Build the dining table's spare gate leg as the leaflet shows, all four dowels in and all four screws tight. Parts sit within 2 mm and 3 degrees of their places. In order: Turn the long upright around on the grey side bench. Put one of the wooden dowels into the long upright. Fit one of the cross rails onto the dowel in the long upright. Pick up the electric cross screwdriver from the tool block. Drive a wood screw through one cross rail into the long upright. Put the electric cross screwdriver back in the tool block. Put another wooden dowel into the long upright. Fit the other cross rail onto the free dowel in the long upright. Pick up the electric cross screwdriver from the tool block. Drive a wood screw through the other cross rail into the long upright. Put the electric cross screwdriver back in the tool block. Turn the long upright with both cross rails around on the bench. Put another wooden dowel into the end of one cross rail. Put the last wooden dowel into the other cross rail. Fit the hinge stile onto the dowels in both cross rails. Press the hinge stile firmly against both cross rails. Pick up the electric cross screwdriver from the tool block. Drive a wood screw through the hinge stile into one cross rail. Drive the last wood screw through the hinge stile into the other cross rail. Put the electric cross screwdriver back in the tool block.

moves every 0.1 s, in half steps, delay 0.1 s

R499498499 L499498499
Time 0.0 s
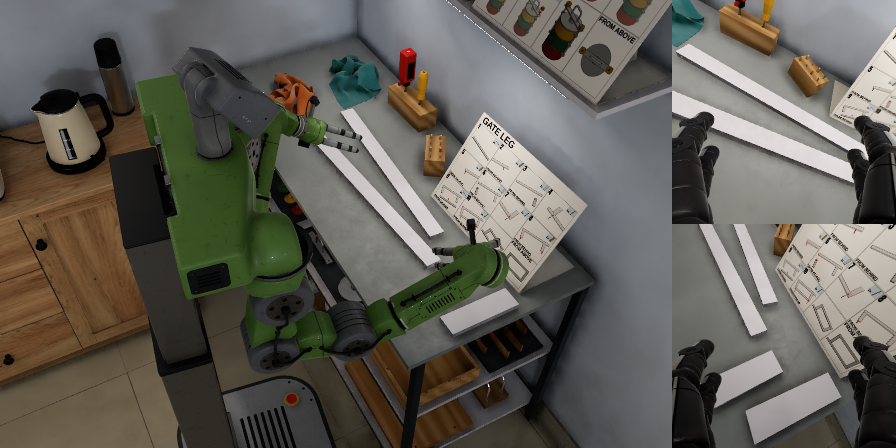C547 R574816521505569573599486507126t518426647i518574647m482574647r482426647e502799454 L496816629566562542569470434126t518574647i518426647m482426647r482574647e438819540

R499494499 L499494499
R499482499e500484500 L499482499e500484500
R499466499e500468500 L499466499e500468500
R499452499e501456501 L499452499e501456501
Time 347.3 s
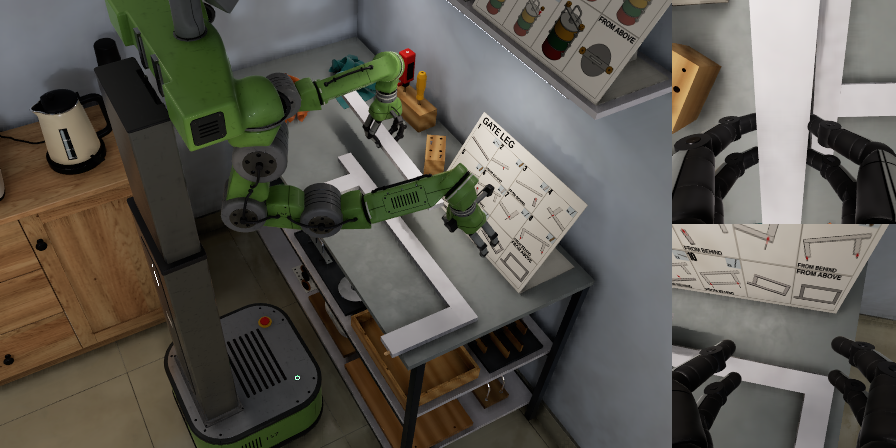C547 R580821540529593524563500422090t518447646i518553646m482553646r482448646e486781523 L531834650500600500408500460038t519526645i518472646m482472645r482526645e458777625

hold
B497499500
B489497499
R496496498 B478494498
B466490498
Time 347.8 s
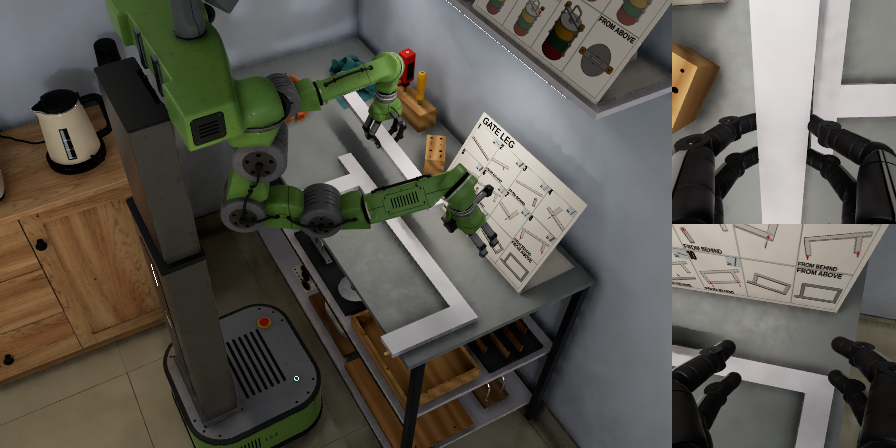C547 R579821539529593523562500422090t518447646i518553646m482553646r482448646e485781522 L531834649500600499408500460038t519526645i518472646m482472645r482526645e457777624

B455487498
B446485497
B440483496
B437482496
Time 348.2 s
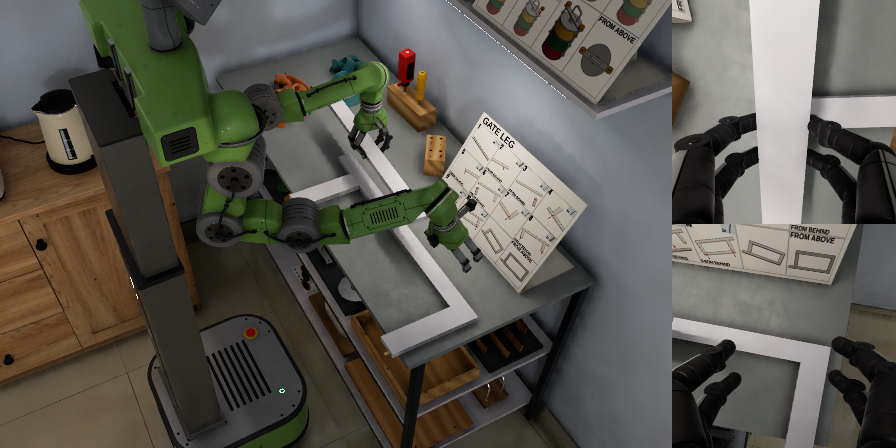C547 R563821522529593523562500421090t518447646i518553646m482553646r482448646e466781504 L515834633500600500408500461038t519526645i518472646m482472645r482526645e439777606

B436481496
Lt499456473m501561451 B437482496
B440483496
B446485496
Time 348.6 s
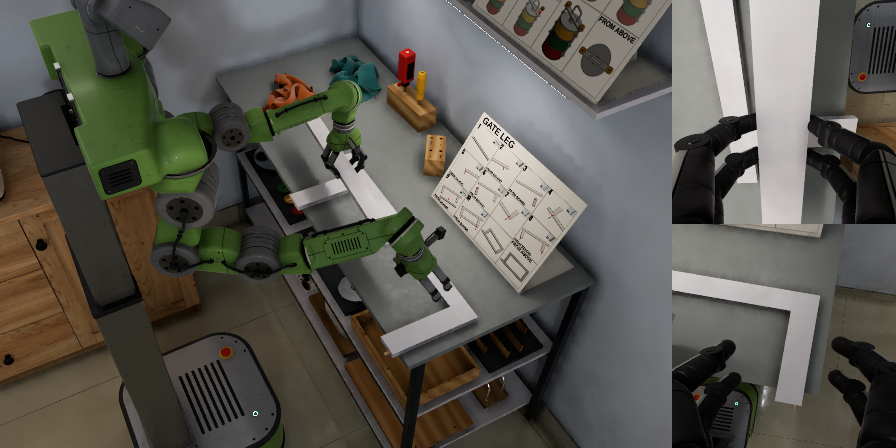C547 R546821503530593523561500421090t518447646i518553646m482553646r482448646e452781488 L499834614500600500407500462038t518526645i518472646m482472645r482526645e425777591

B454487497
B463490498
B474493498
B487496499
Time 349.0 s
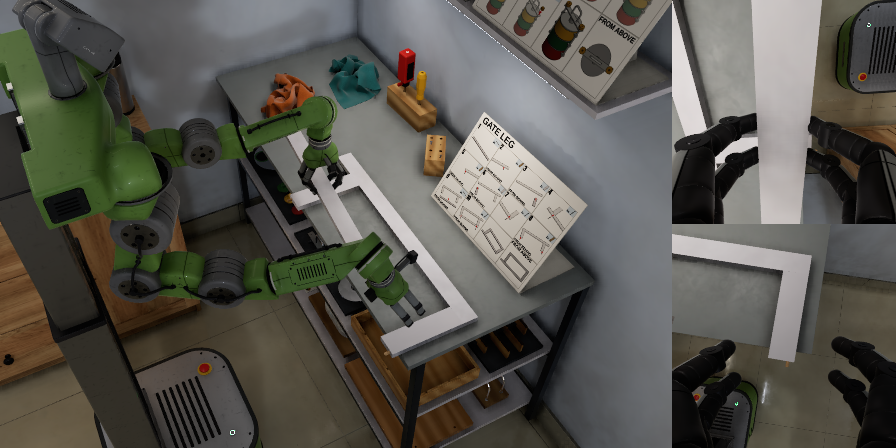C547 R529820486530593523560500420090t518447646i518553646m482553646r482448646e434781472 L483833597500600500407500463038t517526645i518472645m482472645r482526645e409777575

hold
hold
hold
hold
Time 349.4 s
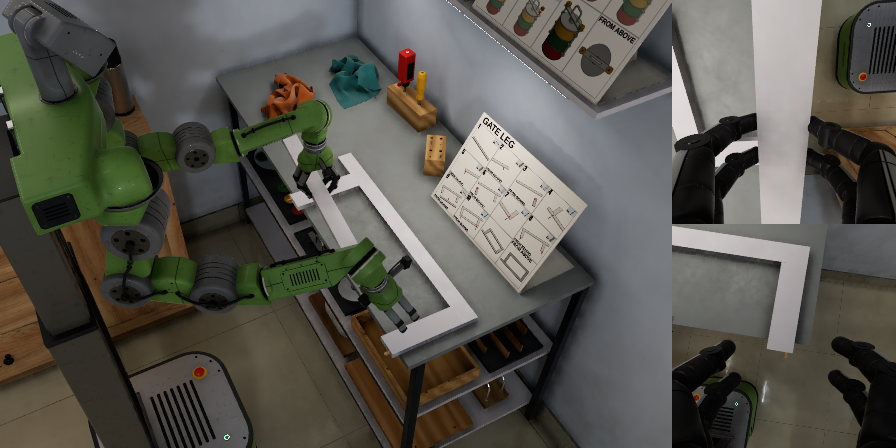C547 R528821486530593523560500420090t518447646i518553646m482553646r482448646e434781471 L483834597500600500407500463038t517526645i518472645m482472645r482526645e409777575

R490494495
hold
hold
hold
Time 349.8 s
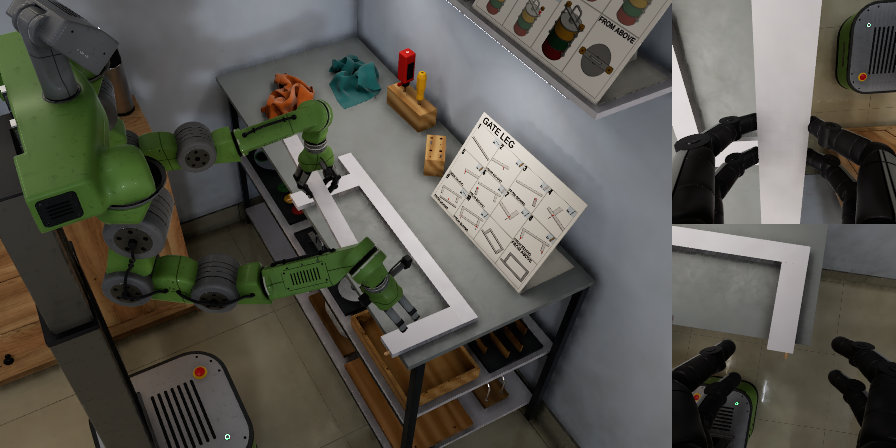C547 R527821485530593523560500420090t518447646i518553646m482553646r482448646e433781471 L482834596500600500407500463038t517526645i518472645m482472645r482526645e408777574

hold
hold
L479496489
L457494474
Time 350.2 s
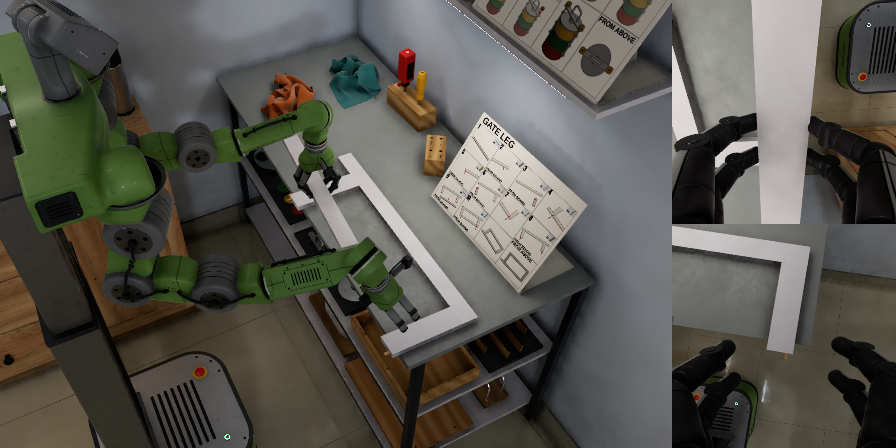C547 R528821485530593523560500420090t518447646i518553646m482553646r482448646e434781471 L483834597500600500407500463038t517526645i518472645m482472645r482526645e408777574

L438496462
L427498456
L420500452
L418500450
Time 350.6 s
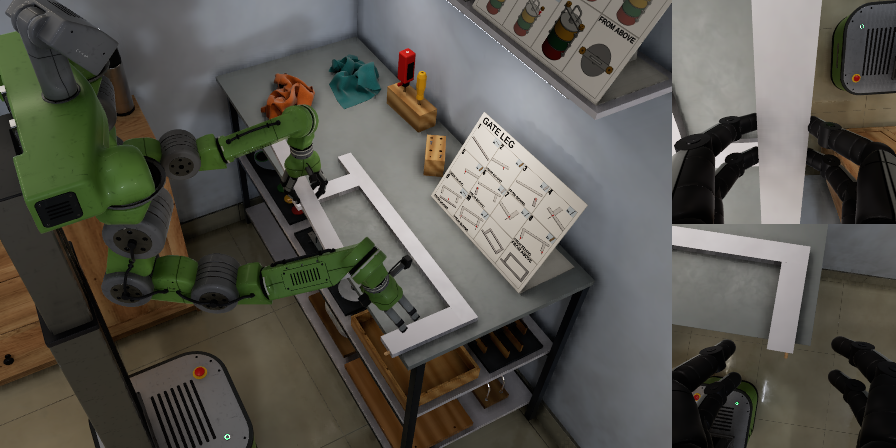C547 R527821485530593523560500420090t518447646i518553646m482553646r482448646e434781471 L472833590501600500407501463038t517526645i518472645m482472645r482526645e397780570

L418498450e426512473
Re503498500 L420498452e429524476
L422500452500502503500
L425500455500508503500
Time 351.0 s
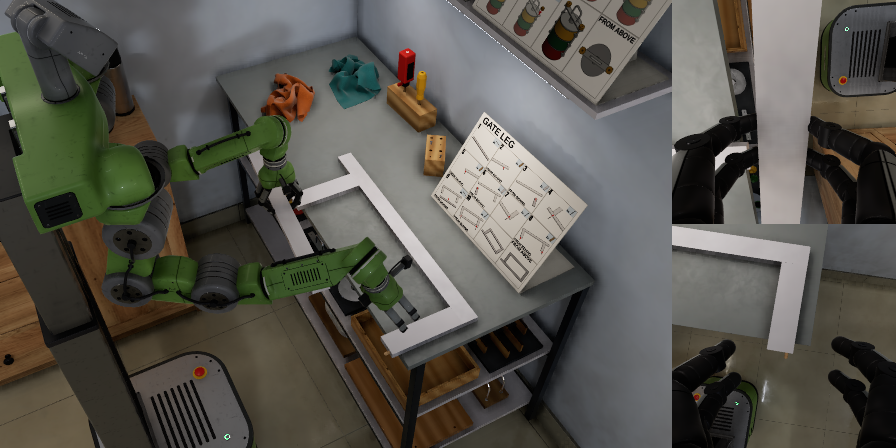C547 R528821485530593523560500420090t518447646i518553646m482553646r482448646e434780471 L453833578501600500407501463038t517526645i518472645m482472645r482526645e376785563

L439498464499520501500
L457500474499534501500
L476500486500550503500
L489500494500562503500
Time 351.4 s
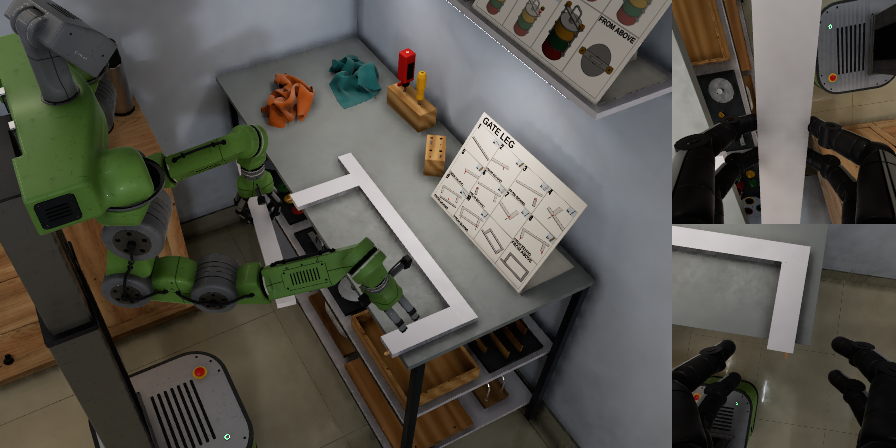C547 R527821485530593523560500420090t518447646i518553646m482553646r482448646e434780471 L443833571501600500402501481038t517526645i518472645m482472645r482526645e367786561

L496498498499568501500
L497498500499570501500
L497498500500568500500
L497498500500568500500
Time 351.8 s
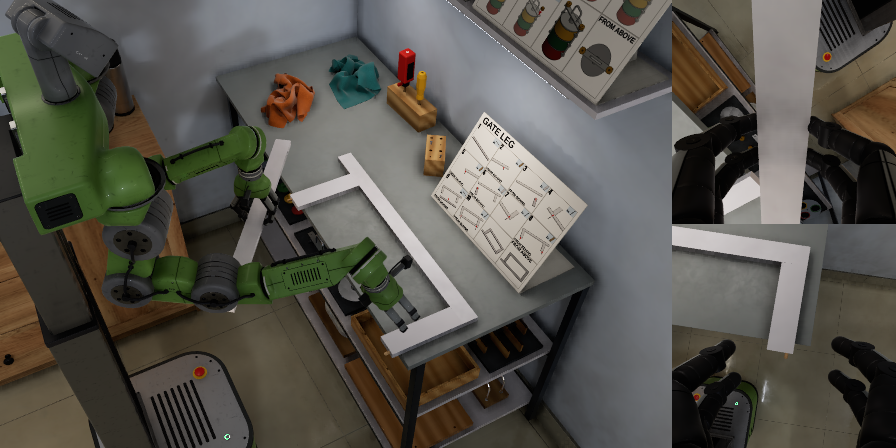C547 R528821485530593523560500420090t518447646i518553646m482553646r482448646e434780471 L442834571500600499404500529038t517526645i518472645m482472645r482526645e367788561

L497496500500568500500
L497496500500568500500
L499498501500568500500
L497498500500570500500
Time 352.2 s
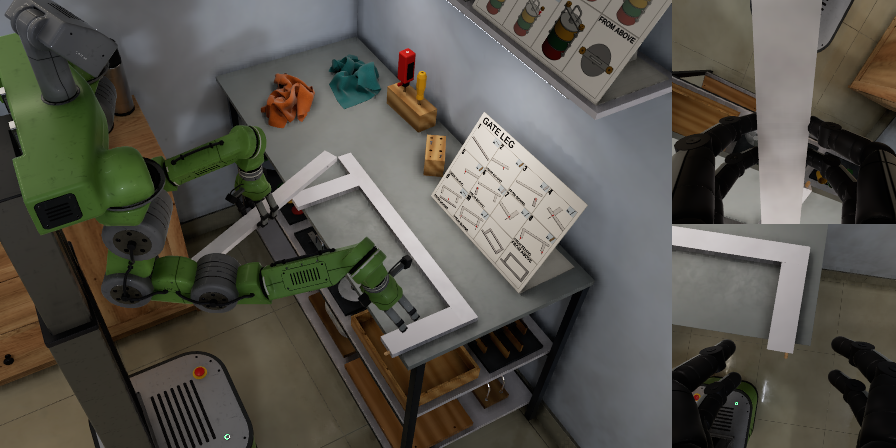C547 R528821485530593523560500420090t518447646i518553646m482553646r482448646e434780471 L442834571500600499430500572038t517526645i518472645m482472645r482526645e368790561

L497498500500570500500
L497498500500568500500
L497498500500568500500e503500500
L499496501500568500500
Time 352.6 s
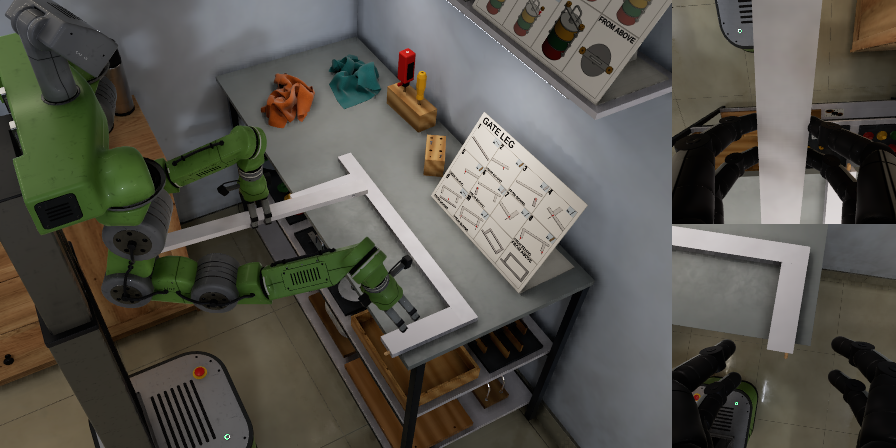C547 R528821485530593523560500420090t518447646i518553646m482553646r482448646e434780471 L442834571499600499474500597038t517526645i518472645m482472645r482526645e369792561

L497496500500568500500e500498500
L497498500501570499500e499498499
L499498499501570499500
L497498500500570500500t502455474i500561451m500561450r500442456e500502500
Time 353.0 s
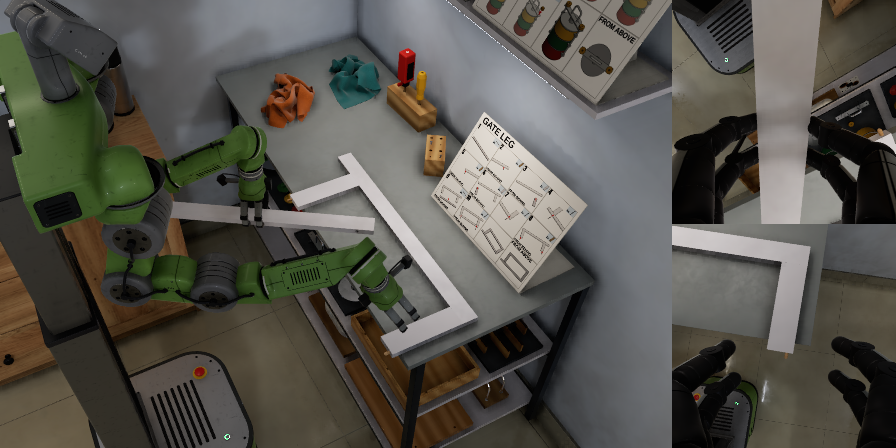C547 R528821485530593523560500420090t518447646i518553646m482553646r482448646e434780471 L442834571499600500524500597038t517526645i518472645m482472645r482526645e369792561

Re503504500 L497496500500568500500
L497498500500568500500e500498500
Re503504500 L499498499500568500500
L500496500500564500500e500496500
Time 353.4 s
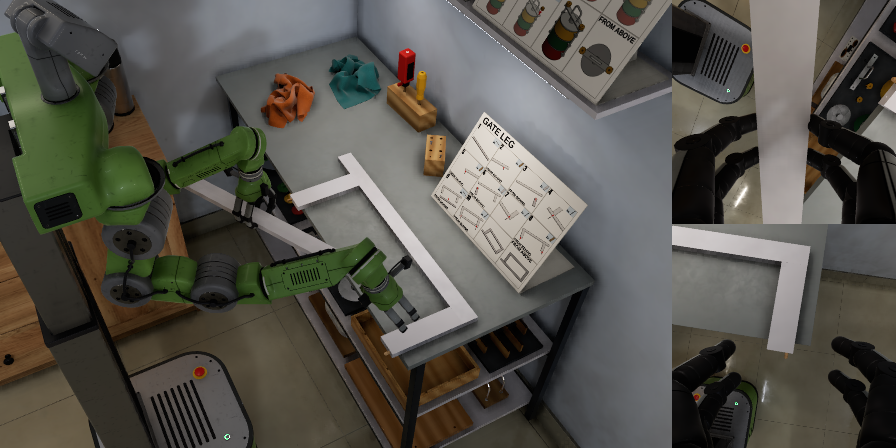C547 R528821485530593523560500420090t518447646i518553646m482553646r482448646e434780471 L442834571499600500563500578038t519526645i518472645m482472645r482526645e369793561

L497498500500554500500
Re500498500 L499494501499540499500e497490500
L497498500499522499500
L497498500500508500500
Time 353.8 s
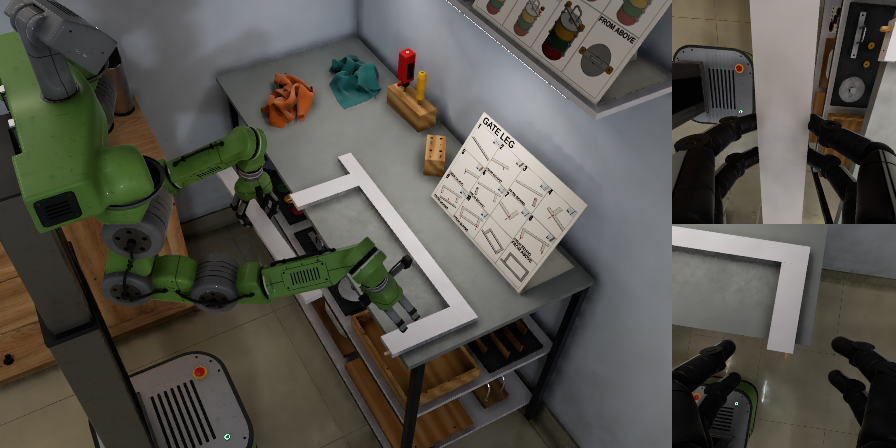C547 R528821485530593523560500420090t518447646i518553646m482553646r482448646e434780471 L442834571500600500589500545038t519526645i518472645m482472645r482526645e369791561

hold
hold
hold
B505500500
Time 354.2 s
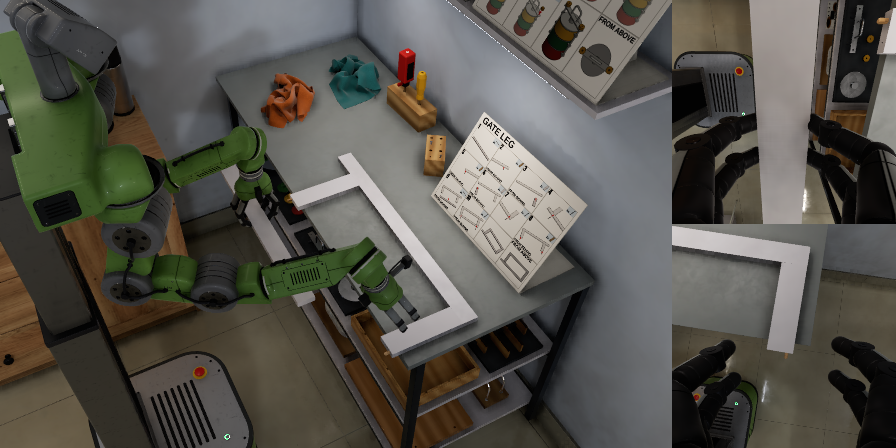C547 R528821485530593523560500420090t518447646i518553646m482553646r482448646e434780471 L442834571499600500590500544038t519526645i518472645m482473645r482526645e369792561

B515501500
B527502500
B537503500
B545504500
